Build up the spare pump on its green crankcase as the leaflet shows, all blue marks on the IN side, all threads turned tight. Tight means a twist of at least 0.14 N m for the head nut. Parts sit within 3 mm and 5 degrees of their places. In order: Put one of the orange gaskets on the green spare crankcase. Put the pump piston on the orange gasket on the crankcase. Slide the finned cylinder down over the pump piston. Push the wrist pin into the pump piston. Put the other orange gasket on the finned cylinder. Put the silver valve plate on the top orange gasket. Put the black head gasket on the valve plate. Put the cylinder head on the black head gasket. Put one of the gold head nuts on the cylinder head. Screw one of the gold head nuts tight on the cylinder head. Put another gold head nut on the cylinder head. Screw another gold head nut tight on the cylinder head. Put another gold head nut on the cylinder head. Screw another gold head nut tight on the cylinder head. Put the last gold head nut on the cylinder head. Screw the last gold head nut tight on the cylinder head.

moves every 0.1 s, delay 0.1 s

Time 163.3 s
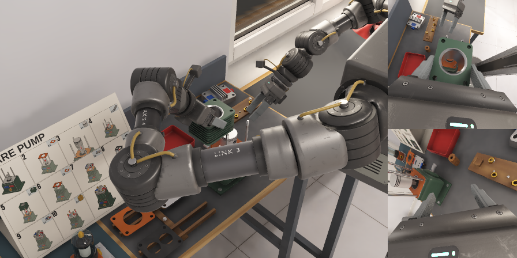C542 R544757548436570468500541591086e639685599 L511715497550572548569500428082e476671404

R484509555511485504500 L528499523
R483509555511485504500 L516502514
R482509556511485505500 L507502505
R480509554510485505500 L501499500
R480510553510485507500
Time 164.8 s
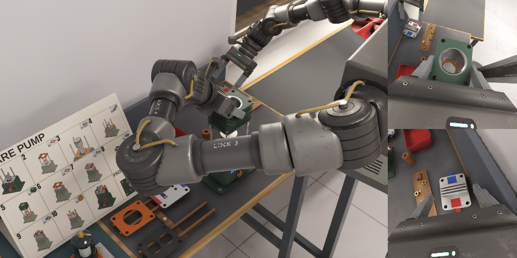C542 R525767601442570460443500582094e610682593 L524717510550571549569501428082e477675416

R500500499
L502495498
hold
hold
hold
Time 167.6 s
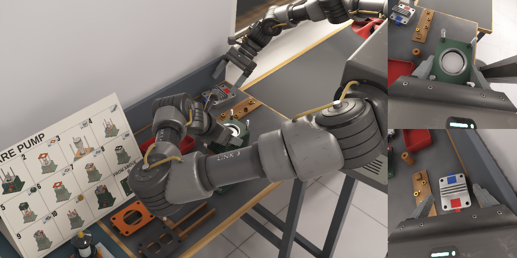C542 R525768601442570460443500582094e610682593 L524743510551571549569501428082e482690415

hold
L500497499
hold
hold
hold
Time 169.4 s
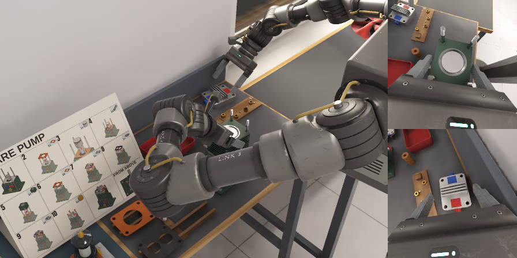C542 R525768601441570460443500582094e610682593 L525744510550571549569501428094e483690415

hold
hold
hold
Le496492501
Le492482502
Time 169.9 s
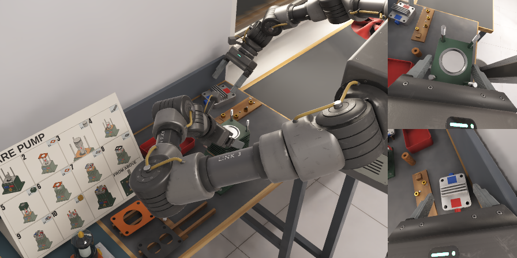C542 R525768601441570460443500582094e610682593 L524745510550571549569501428094e483690415

Le490475503
L500499499e490473504
Le490472505
Le491472507
Le493474509
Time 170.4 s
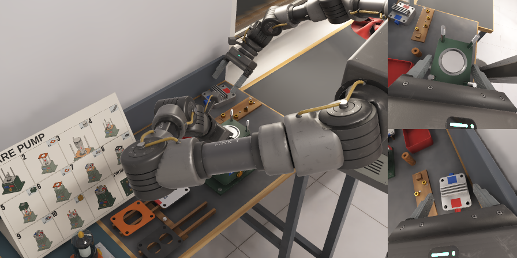C542 R525768601442570460443500582094e610682593 L525745510550571549569501428094e478679416

Le494473510
Le495474510
hold
hold
hold
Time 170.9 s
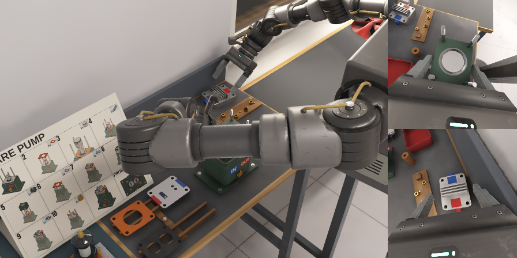C542 R525768601441570460443500582094e610682593 L525744510550571549569501428094e475667421

L497488497e498490498
L494475494e496481494
L491462492e494472486
L490458490499498500500
L486459488498485501500
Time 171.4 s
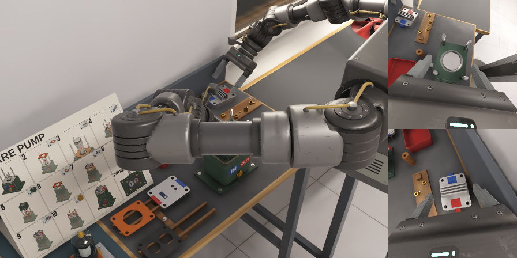C542 R525768601442570460443500582094e610682593 L522734507550571550569501428094e474660417

L483468485498471502500
L479481481497461502500
L474490478496457501500
L470499477495456501500e500493482
L468504478495457500500e500490495
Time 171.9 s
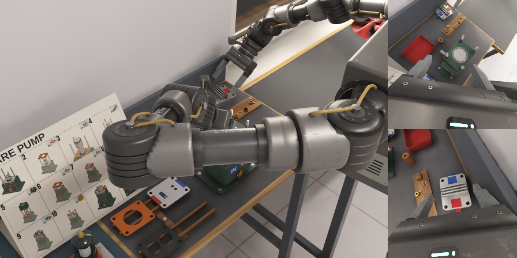C542 R525767601441570460443500582094e610682593 L512722498515575564597500477094e473653401

L465508478495456500500e498486510
L462512478495455499500e499483525
L461515478495455499500
L460519479495455499500
L458523480496455499500
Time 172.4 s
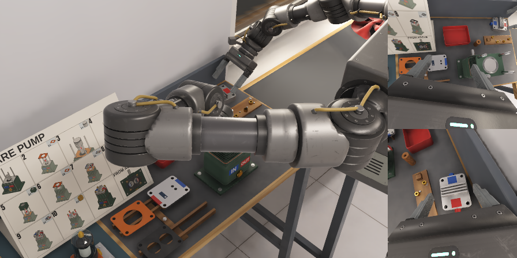C542 R525767601441570460443500582094e610682593 L494727486470580552586499551094e473646407

L457526480497455498500
L457531478497454498500
L459535478497454498500e509512544
L462540478497455498500e508521535
L465544479498456497500e508527525
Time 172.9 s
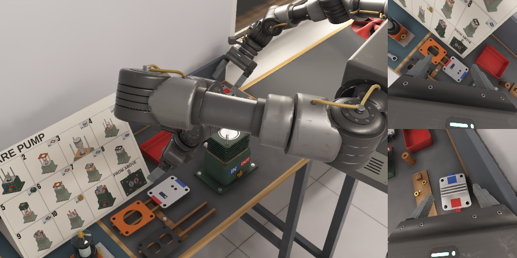C542 R525767601441570460443500582094e610682593 L473742475447583514525499597094e475645431

L470547479499457497500e508535519
L474548480500458498500
L479547482500459498500
L484543484500462498500
L491531489501471498500
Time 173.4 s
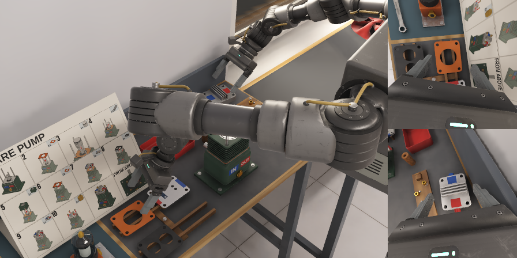C542 R525768601441570460443500582094e610682593 L460765465455586476453500588094e479662440

L497517494501481499500
L500506498501491500500
L501501499500497500500
hold
hold
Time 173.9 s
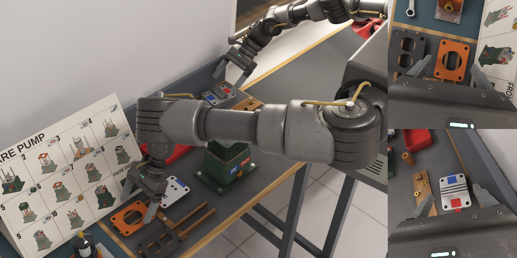C542 R525768601441570460443500582094e610682593 L459772463463587466433500574094e482670443

hold
L498506499
L496511497
L496513497
L497511498
L499507499
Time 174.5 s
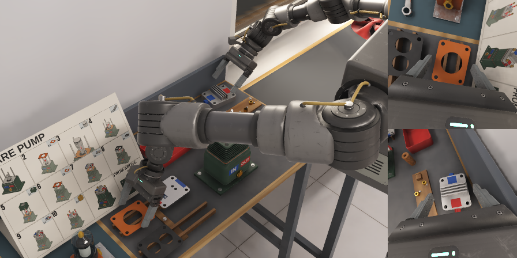C542 R525768601442570460443500582094e610682593 L457776462463587466433500574094e483673443

hold
hold
L500499500500500500483
hold
L500500500
hold
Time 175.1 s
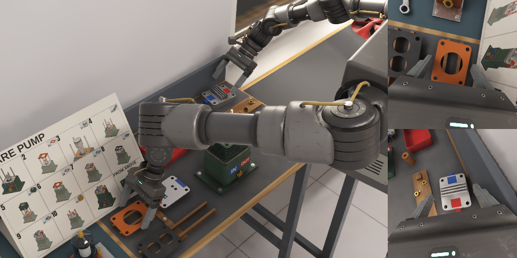C542 R525768601441570460443500582094e610682593 L457777462463587466433500574093e483674443

hold
hold
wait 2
L501488501500506500500
L503475503500514500500
L509462508500526500500e486462486
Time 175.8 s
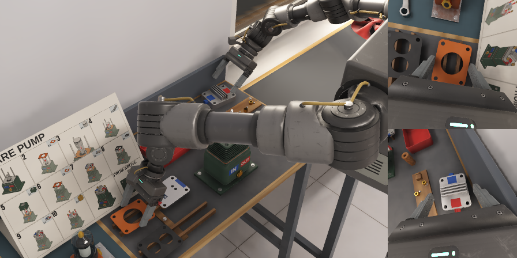C542 R525768601442570460443500582094e610682593 L457774462461587468437500578081e482673442

L517456514500537500500
L525453520500544500500
L530454523500546500500
L534457525500546500500
L536459526500546500500
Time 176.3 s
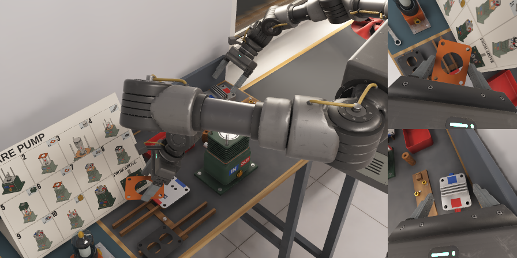C542 R525768601441570460443500582094e610682593 L468752471450586500501500600081e477653435

L537462527500546500500e495471481
L539464528500547500500
L541467529500546500500
L542470529500546499500
L543475529500547499500
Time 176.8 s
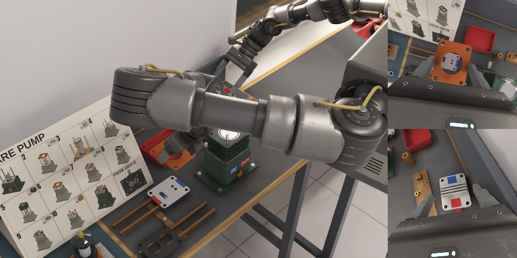C542 R525768601441570460443500582094e610682593 L487734485464586536573501569081e474640424

L544479529500548499500e498497483
L545484529500547499500
L545487530500547499500
L545493529500547499500
L544498528500547499500e503504523
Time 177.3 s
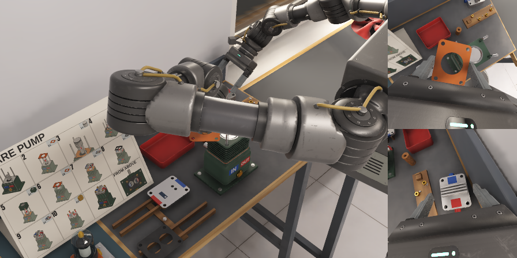C542 R525767601441570460443500582094e610682593 L509725500502587550600502494081e474638419

L539503524500546499500e505504530
L533507520500544499500e506503532
L522509512500533499500
L511510504500520499500
L503505500500509500500
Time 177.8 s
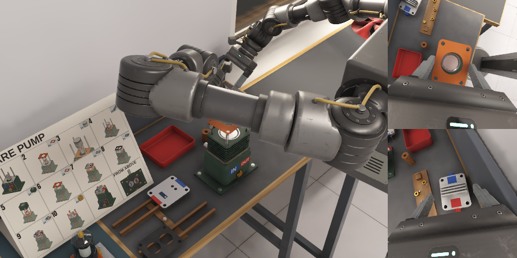C542 R525768601441570460443500582094e610682593 L525727510534587536573500431081e476640433

hold
hold
hold
hold
L500501501
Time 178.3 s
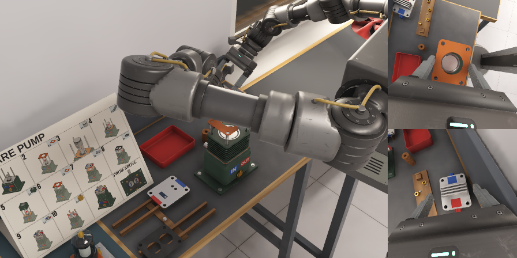C542 R525768601441570460443500582094e610682593 L525728510536587535569500428081e477641434

L499503501
L499504500
L500505500
L500505500
L501505500
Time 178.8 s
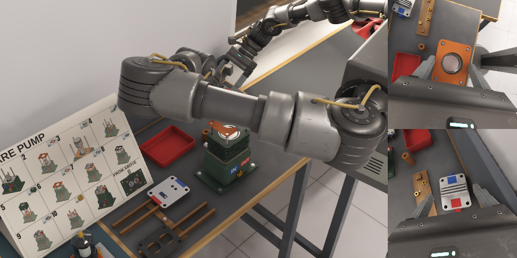C542 R525768601441570460443500582094e610682593 L525730510535587535569501428081e477642435

L500504499
hold
hold
hold
L501507500
L501514500
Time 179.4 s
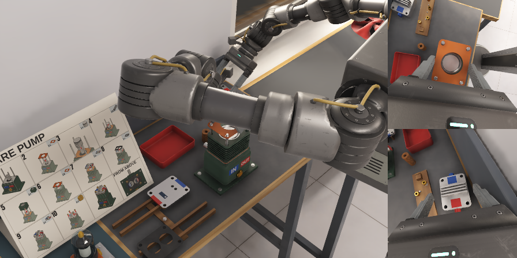C542 R525768601441570460443500582094e610682593 L525731510535587535569501428081e477643435

L500517500
L499515500
L500511500
L501508500
hold
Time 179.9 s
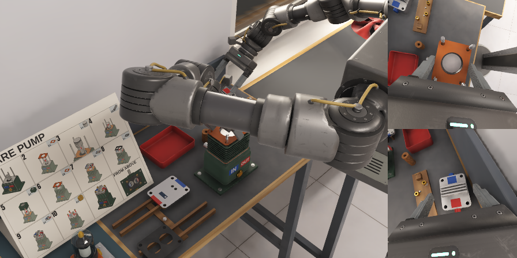C542 R525768601442570460443500582094e610682593 L525738510536587535569500428081e477649436

L500501500
hold
hold
L500500500500500500513
hold
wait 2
